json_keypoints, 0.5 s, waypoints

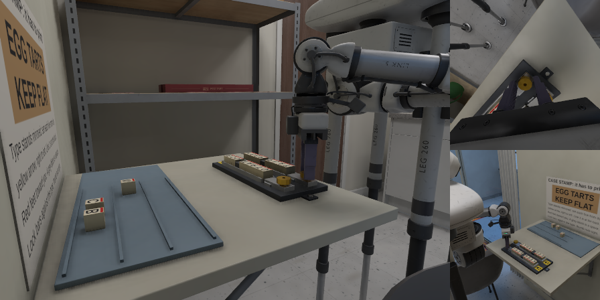R 516 122 41, 0 0 -100, 58 81 0, 34. Base. Camera 913 515 194, -45 -87 -20, -88 47 -2
{"arm": {"points": [515.9, 121.8, 160.9, 499.7, 99.4, 41.0, 531.4, 143.7, 40.8]}, "base": [0.0, 0.0, 0.000]}

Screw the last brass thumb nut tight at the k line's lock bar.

{"arm": {"points": [515.4, 122.0, 160.9, 525.8, 96.4, 41.0, 505.1, 146.8, 40.9]}, "base": [0.0, -0.2, 0.000]}
